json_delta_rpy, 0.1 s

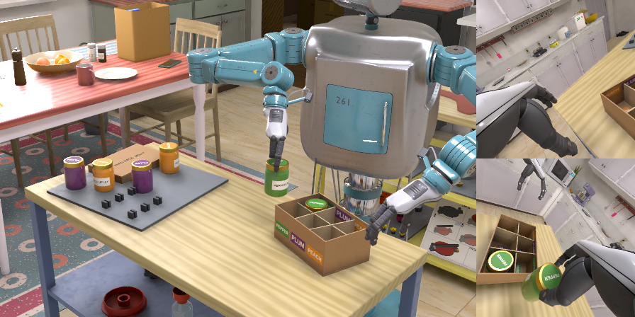R 478 -97 200, -1 -1 -100, 94 34 -1, 33, tips 15 14 124, 15 80 125, 6 45 63. L 647 244 172, -3 -27 -96, -87 47 -11, 84, tips 15 3 124, 21 -96 125, 4 -96 125. Base. Camera 1831 510 854, -81 -43 -40, -47 88 1

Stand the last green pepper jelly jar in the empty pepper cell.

{"right": {"position": {"x": 8.2, "y": 18.7, "z": -1.1}, "rotation": {"roll": 0.1, "pitch": -0.2, "yaw": -1.9}, "grip": 0.19}}
